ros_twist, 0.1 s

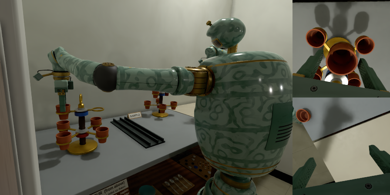R 453 -298 317, 1 0 -100, 100 0 1, 110. L 419 672 214, 2 0 -100, 99 -10 2, 72. Base. Camera -361 701 408, 85 -49 -20, -49 -87 4

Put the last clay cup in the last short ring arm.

right_twist: {linear: {x: 0.000, y: 0.000, z: 0.000}, angular: {x: 0.00, y: 0.00, z: 0.00}}
right_gripper: {position: 0.110}
left_twist: {linear: {x: -0.003, y: -0.007, z: 0.180}, angular: {x: 0.00, y: 0.00, z: 0.00}}
left_gripper: {position: 0.072}
cmd_vel: {linear: {x: 0.000, y: 0.000}, angular: {z: 0.00}}
